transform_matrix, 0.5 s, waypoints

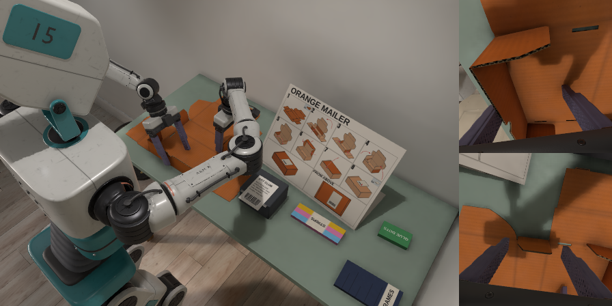R 554 -56 62, -1 10 -99, -100 -6 0, 94. L 406 62 24, -7 -47 -88, 99 6 -11, 95. Base. Camera -126 -687 1062, 48 44 -76, 67 -74 -1
right matrix: 0.059 -0.998 -0.008 0.554 -0.993 -0.060 0.102 -0.056 -0.102 0.002 -0.995 0.062; gripper: 0.094
left matrix: -0.102 0.993 -0.065 0.406 0.880 0.059 -0.471 0.062 -0.464 -0.105 -0.880 0.024; gripper: 0.095
base: 0.000 0.000 0.000

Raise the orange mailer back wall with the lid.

right matrix: 0.063 -0.998 -0.010 0.556 -0.993 -0.064 0.102 -0.056 -0.102 0.003 -0.995 0.054
left matrix: -0.111 0.990 -0.091 0.407 0.882 0.056 -0.468 0.063 -0.458 -0.132 -0.879 0.014; gripper: 0.096
